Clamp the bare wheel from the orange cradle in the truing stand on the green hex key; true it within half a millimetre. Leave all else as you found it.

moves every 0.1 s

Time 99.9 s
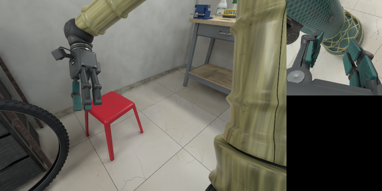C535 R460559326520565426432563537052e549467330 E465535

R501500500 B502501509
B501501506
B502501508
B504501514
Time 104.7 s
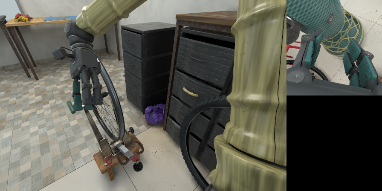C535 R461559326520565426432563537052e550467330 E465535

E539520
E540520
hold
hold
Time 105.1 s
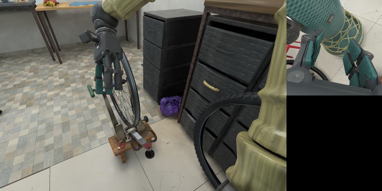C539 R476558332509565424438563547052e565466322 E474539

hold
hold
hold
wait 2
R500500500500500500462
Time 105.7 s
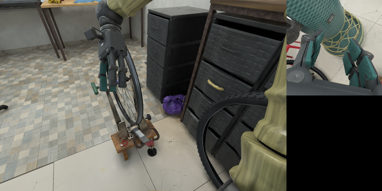C540 R478558332508565424439563548052e566466321 E475540

hold
hold
hold
hold
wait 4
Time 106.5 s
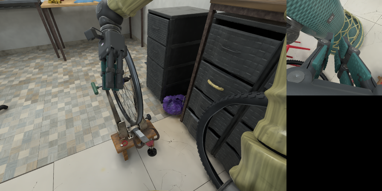C540 R478558332507565424439563548014e566466321 E475540

R501501500499501500500
R503503502496504499500e500501502
R505506505494507498500
R507508507491510498500e500503506
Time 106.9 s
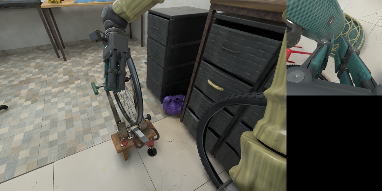C540 R479559333503559420443567548014e566466323 E475540

R510510509489513497500e500504506
R512512512487515497500e501505508
R513513515485518497500e501507510
R515514518483520496500e502507511
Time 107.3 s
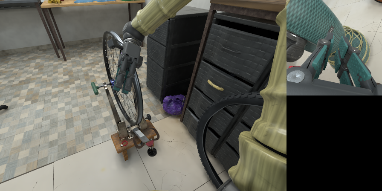C540 R484565339484542411458579545014e567469326 E475540

R517515520482522496500e502508511
R519517523482524497500e503508512
R521517526482525497500e503508511
R523517529482526497500e503509511
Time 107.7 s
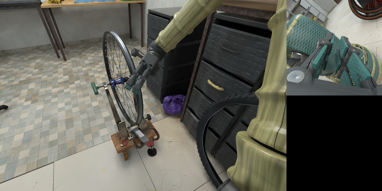C540 R493572349453519414477592533014e568472331 E475540

R525519531483527497500e503509511
R528519532484528497500e504508510
R531518533485528497500e503507509
R533518532487526497500e503507509
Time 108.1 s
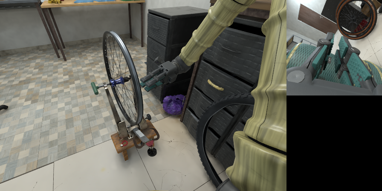C540 R506580364422504438491598517014e570476336 E475540

R533517529489524498500e503507508
R534516527491523498500e503506507
R532515524492521498500e502506506
R529512520493518498500e501505505
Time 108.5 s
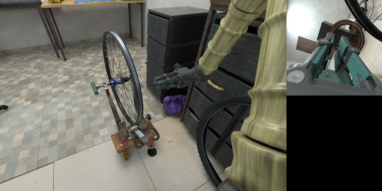C540 R520587375406500467498600505014e571479339 E475540

R526510515495515498500e501504504
R520507511497511499500e501502503
R513504507498507499500e501502502
R507502504499504500500e500501501
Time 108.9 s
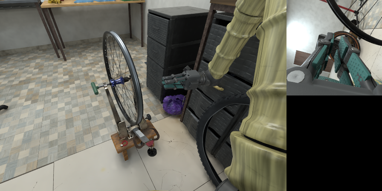C540 R528589379402500481500600500014e572480340 E475540

R502500501e500501500
hold
hold
hold
hold
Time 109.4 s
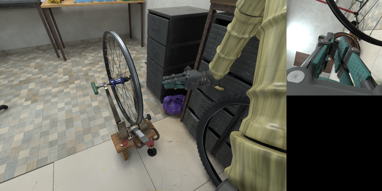C540 R529589380402500482500600500014e572480340 E475540

R498500502499499499500
R496500505496498498500e497500502
R493501510494497496500e496501503
R489501515491496494500e493502504
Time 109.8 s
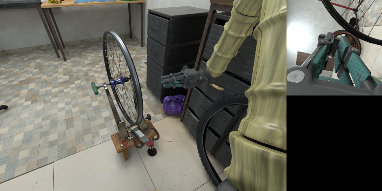C540 R527590383402503479504600494014e570481341 E475540

R485500519489496493500e490502506
R482499522487496492500e488503507
R480499524486495490500e487504507
R477500525486495489500e486505507
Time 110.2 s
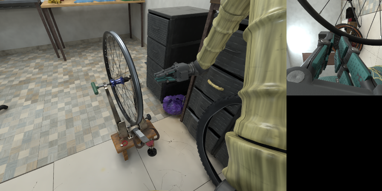C540 R519590393405510470518595475014e565482344 E475540

R476498525486497489500e486504507
R476498524486498489500e486504507
R476497523487498489500e487505507
R477497521488499490500e489504506
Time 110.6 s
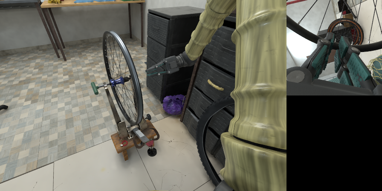C540 R508589403409519463535584458014e559485347 E475540

R480497517491500492500e491504505
R484497512493500494500e493503503
R489498508495500496500e496502502
R495499504
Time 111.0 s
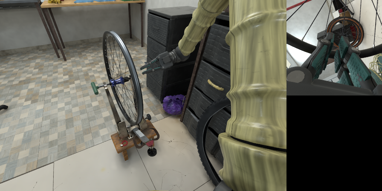C540 R502588408411522460541576450014e556486349 E475540

hold
R500499500500501500500
hold
hold
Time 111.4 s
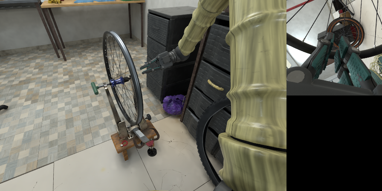C540 R502588408411522461541576450014e556486349 E475540

hold
R499501500501500500500
R499503501502499501500
R499506502504498502500e499506506
R499508504505498503500e497508508
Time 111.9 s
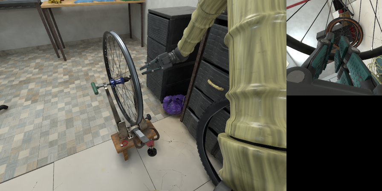C540 R502590409411522460540579454014e556487350 E475540

R498510505507498504500e497510509
R498512506509497505500e499512511
R498515507510496506500e499515514
R498517508511496507500e498517515
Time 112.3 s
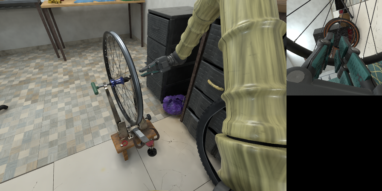C540 R501595411411521459536586465014e555492355 E475540

R498520509513496508500e498520516
R498523510515495509500e498522517
R498525509516495509500e498524518
R498527510517495510500e498526518
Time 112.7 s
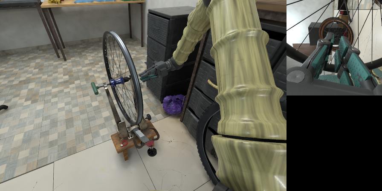C540 R500606416412518456525596490014e554502363 E475540

R499528510517495512500e499529519
R500530510518495512500e499531519
R501532509519496513500e499531518
R501533508520496513500e500533518
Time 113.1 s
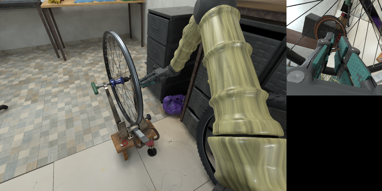C540 R501619420412514454506598518014e554515371 E475540

R502535508520496513500e501534517
R502535508520497514500e501535516
R503535507521497514500e501536515
R505536506521497514500e502536513
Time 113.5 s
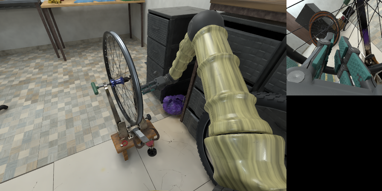C540 R502635423413510452484587547014e554530378 E475540

R506536504521498514500e503536512
R507536504521499514500e504536511
R507535503520499514500e503536510
R507534502519499513500e503534508
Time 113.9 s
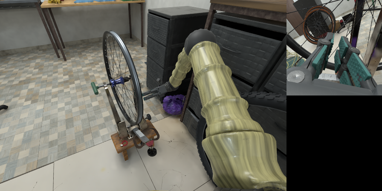C540 R505651425412506452466564569014e555546383 E475540

R508533501519499512500e505533507
R508531500518499512500e506532505
R509529500517500512500e506531504
R509527499516500511500e505528503
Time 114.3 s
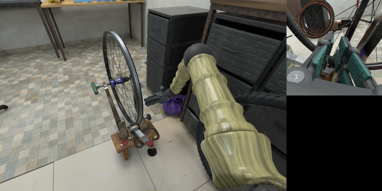C540 R509664425412502452456537582014e557560385 E475540

R509525499516501509500e505525503
R508524498514501508500e504523502
R508521498512500508500e503522501
R507518498511500507500e504520501
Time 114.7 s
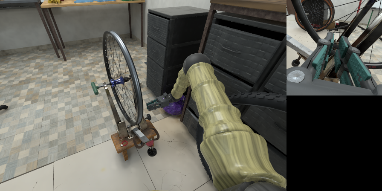C540 R512674424412501452453514587014e559571386 E475540

R506515499509501506500e505515501
R505512498507501504500e503511500
R504509499506500503500e502508500
R503506499505500502500e501508501
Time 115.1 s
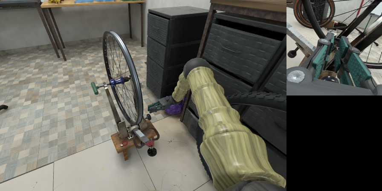C540 R515679424412500453453502588014e560577386 E475540

R502504499
R500501499501500501500
hold
hold
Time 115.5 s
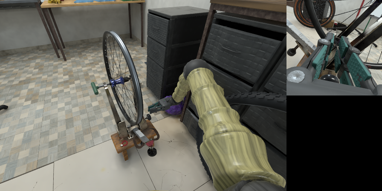C540 R515680424412500453453500588014e560578386 E475540

R498512504500501499540e509516500
R496526508500501499540e516531497
R497536509500500500540e517545495
R496536509500500500540e513548493
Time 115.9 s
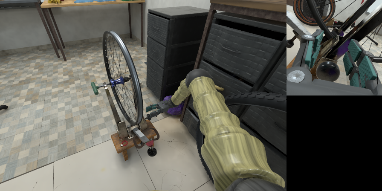C540 R513691427412500453453500588059e565590385 E475540

R498532506500501499525
R499526503
R499518501
R499515500
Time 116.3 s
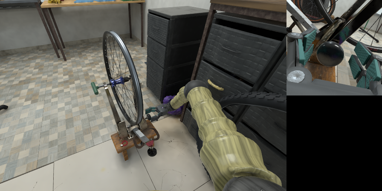C540 R513701428412500453453500588078e565604383 E475540

R500511500
R500508500
R500505500
hold
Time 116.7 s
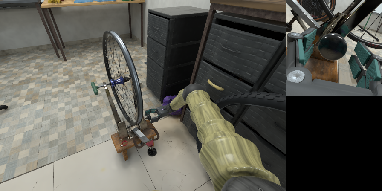C540 R513705428412501453453500588078e565608382 E475540

hold
hold
R500499499500500500460
R500499499500500500460
R500499499500500500460
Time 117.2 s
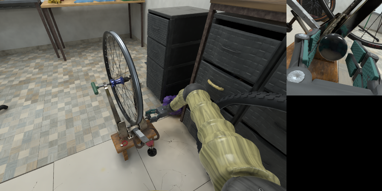C540 R513704428412500453453500588054e565608382 E475540

R500499501500500500460
R499499501500501500490
R499499501500501500490
R499499501500500500490
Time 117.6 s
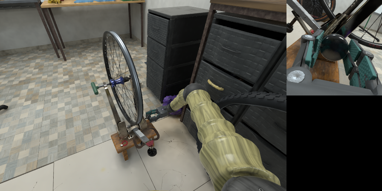C540 R513704427412500453453501588052e565608382 E475540

hold
hold
hold
R499499501481500490500
